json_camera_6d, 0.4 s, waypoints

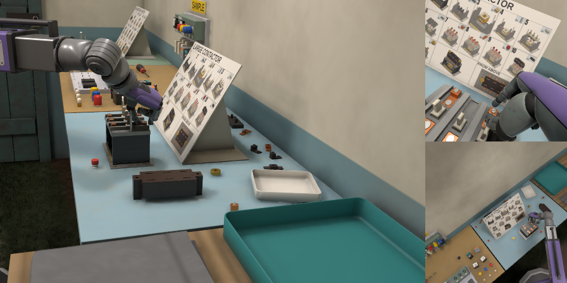R -179 -53 1234, -16 78 61, 94 -8 34, 0, tips 17 34 121, 16 65 123, 7 33 72, -8 29 66, -17 31 58. Base. Camera 479, 5 -94 -34
{"arm": {"position": [-0.179, -0.053, 1.234], "rotation": [-0.312, -0.623, 0.717, 0.937, -0.076, 0.342], "gripper": 0.000, "thumb": [0.017, 0.034, 0.121], "index": [0.016, 0.065, 0.123], "middle": [0.007, 0.033, 0.072], "ring": [-0.008, 0.029, 0.066], "little": [-0.017, 0.031, 0.058]}, "base": [0.000, 0.000, 0.000]}

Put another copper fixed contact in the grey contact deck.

{"arm": {"position": [-0.178, -0.065, 1.230], "rotation": [-0.317, -0.625, 0.714, 0.935, -0.081, 0.345], "gripper": 0.008, "thumb": [0.015, 0.026, 0.123], "index": [0.016, 0.066, 0.123], "middle": [0.007, 0.034, 0.077], "ring": [-0.009, 0.030, 0.071], "little": [-0.017, 0.031, 0.062]}, "base": [0.000, 0.000, 0.000]}
